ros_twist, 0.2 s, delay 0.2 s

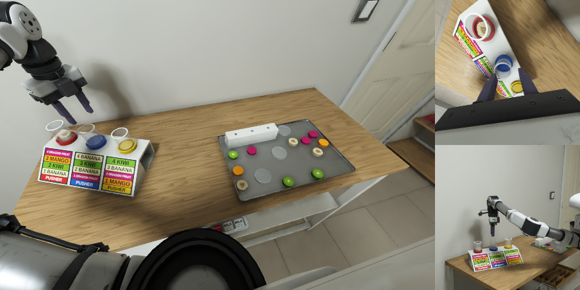R 734 264 187, 1 1 -100, 77 -64 0, 46. Base. Head -15 49. Camera 245 -20 505, 64 -17 -75, -26 -97 0

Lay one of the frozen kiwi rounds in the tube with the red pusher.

twist: {linear: {x: -0.067, y: -0.210, z: -0.027}, angular: {x: -0.01, y: 0.00, z: 0.69}}
gripper: {position: 0.046}
cmd_vel: {linear: {x: 0.000, y: 0.000}, angular: {z: 0.00}}
head: {pan: 0.00, tilt: 0.00}
